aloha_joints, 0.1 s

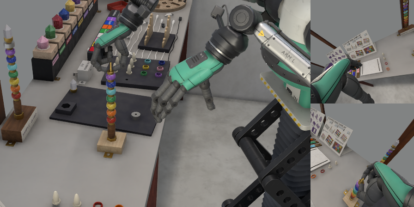R joints 83 58 -78 114 60 -60 71, 527 -129 1053, 3 34 -94, 100 -6 1, 5, tips 17 32 107, 18 59 109, 7 44 67, -10 42 59, -21 41 53. L joints 88 74 -58 127 76 -89 50, 432 250 1174, 0 0 -100, -100 0 0, 96, tips 15 12 123, 21 -106 124, 4 -106 125, -13 -107 122, -28 -104 102. Torso joints 314. Base. Camera 712 1075 1751, -21 -81 -55, -97 23 4
[1.531, 1.298, -1.017, 2.213, 1.322, -1.547, 0.864, 1.00, 0.015, 0.012, 0.123, 0.021, -0.106, 0.124, 0.004, -0.106, 0.125, -0.013, -0.107, 0.122, -0.028, -0.104, 0.102, 1.440, 1.015, -1.369, 1.985, 1.054, -1.052, 1.232, 0.05, 0.017, 0.032, 0.107, 0.018, 0.059, 0.109, 0.007, 0.044, 0.067, -0.010, 0.042, 0.059, -0.021, 0.041, 0.053, 0.314, 0.000, 0.000, 0.000]

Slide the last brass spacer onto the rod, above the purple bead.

[1.532, 1.298, -1.017, 2.213, 1.322, -1.547, 0.864, 1.00, 0.015, 0.012, 0.123, 0.021, -0.106, 0.124, 0.004, -0.106, 0.125, -0.013, -0.107, 0.122, -0.028, -0.104, 0.102, 1.440, 1.023, -1.366, 1.985, 1.060, -1.050, 1.223, 0.07, 0.017, 0.030, 0.107, 0.018, 0.061, 0.109, 0.007, 0.044, 0.067, -0.010, 0.042, 0.058, -0.021, 0.041, 0.053, 0.313, 0.000, 0.000, 0.000]
